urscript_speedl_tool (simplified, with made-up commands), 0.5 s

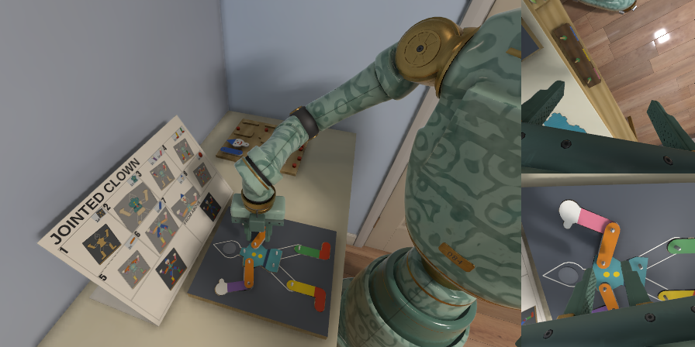R -1 534 345, 0 100 -1, 100 0 -7, 34. L 215 426 3, 0 100 0, 53 0 -85, 110. Base. Camera 603, 1 69 72, 100 -1 0

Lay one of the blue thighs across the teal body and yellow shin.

right: speedl(in_tool([0.222, 0.038, -0.003, 0.01, 0.01, 0.20]), a=5)
right: rq_move(176)
left: speedl(in_tool([0.000, 0.000, 0.000, 0.00, 0.00, 0.00]), a=5)
left: rq_move(0)
set_base([0.000, 0.000, 0.000])
